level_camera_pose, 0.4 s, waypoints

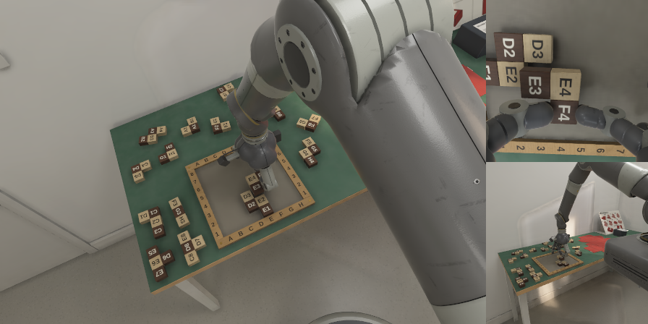R -38 730 440, 0 100 0, -41 0 91, 21, tips 0 -26 159, 30 95 176, 0 19 160, -30 95 176. Base. Camera 775, -10 83 55, 99 12 0
R491682360500600500459500591021t500500500i500500500m500500500r500500500 B500500500

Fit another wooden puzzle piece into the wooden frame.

R490685360500600500459500591006t500508496m500488494
